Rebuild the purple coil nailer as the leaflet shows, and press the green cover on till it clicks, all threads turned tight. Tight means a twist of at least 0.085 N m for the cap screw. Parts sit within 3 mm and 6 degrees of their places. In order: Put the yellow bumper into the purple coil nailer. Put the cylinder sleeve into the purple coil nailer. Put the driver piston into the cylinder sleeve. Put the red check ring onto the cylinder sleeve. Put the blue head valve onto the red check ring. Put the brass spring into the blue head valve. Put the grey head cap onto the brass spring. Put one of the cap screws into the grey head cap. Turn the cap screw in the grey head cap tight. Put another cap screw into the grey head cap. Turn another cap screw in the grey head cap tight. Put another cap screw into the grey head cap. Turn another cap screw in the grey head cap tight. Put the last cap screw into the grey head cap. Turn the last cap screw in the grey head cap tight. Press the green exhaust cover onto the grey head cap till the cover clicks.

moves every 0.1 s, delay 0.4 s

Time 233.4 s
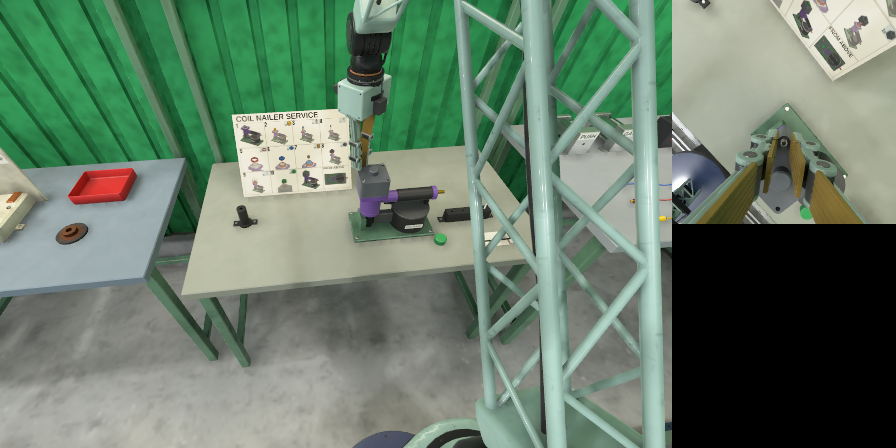C548 R518635442500600500560500580018e532474353

R500500500500459500500
R500500500500459500500
R500500500500460500500
R500500500499460500500
R500500500499459500500
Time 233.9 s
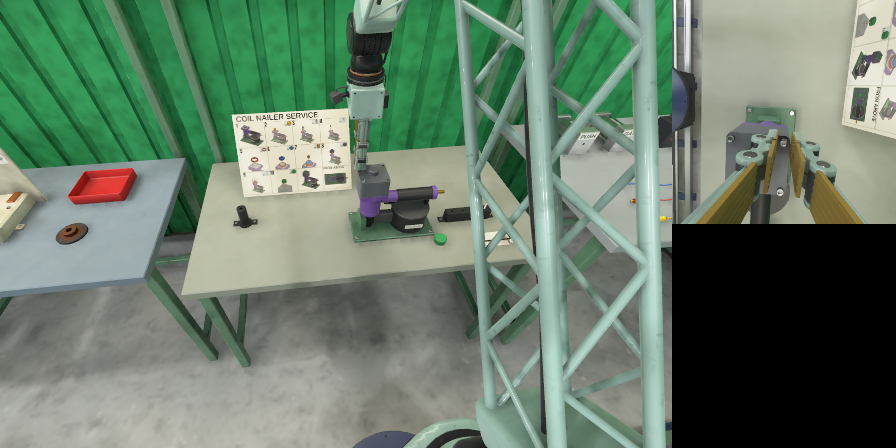C548 R518635442500600500479500598018e532474353

R500500500500459500500
R500500500500460500500
R500500500500460500500
R500500500500459500500
R500499500500460500500
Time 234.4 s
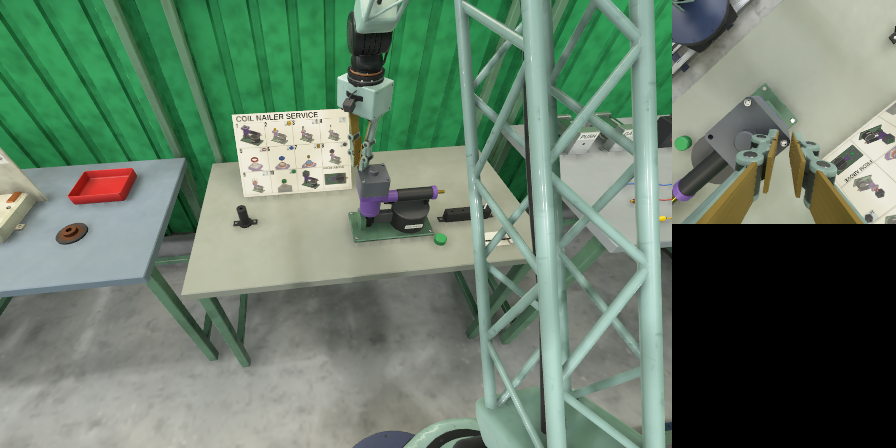C548 R518635442500600500416500555018e532474353

R500500500500460500500
R500501500500459500500
R500500500500459500500
R500500500500460500500
R500500500500460500500
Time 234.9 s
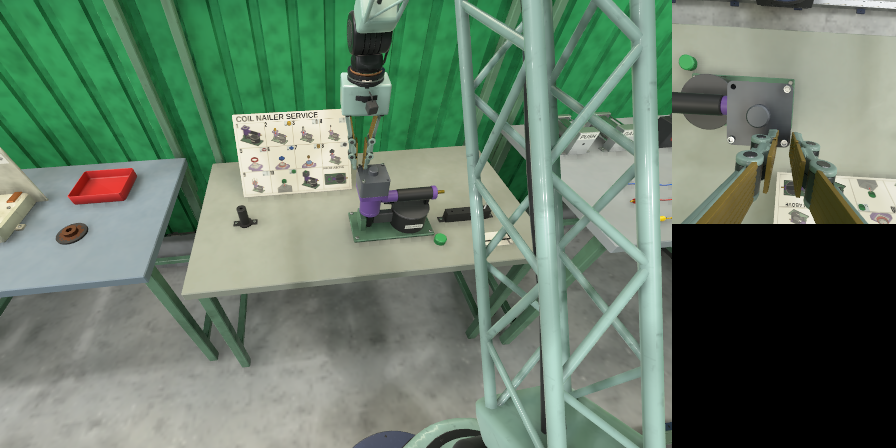C548 R518635442500600500401500489018e532474353

R500500500500459500500
R500500500500460500500
R500500500500460500500
R500500500500460500500
R500500500500459500500
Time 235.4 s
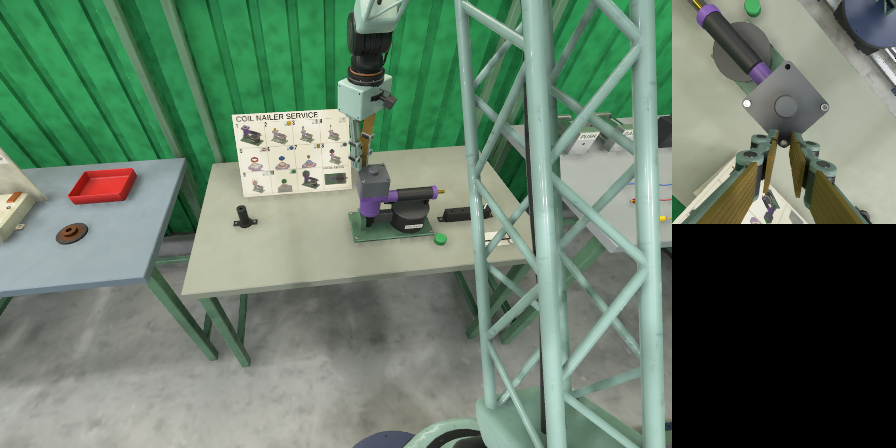C548 R518635442500600500444500417018e532474353

R500500500500459500500
R500500500500460500500
R500500500500460500500
R500500500500460500500
R500500500500460500500
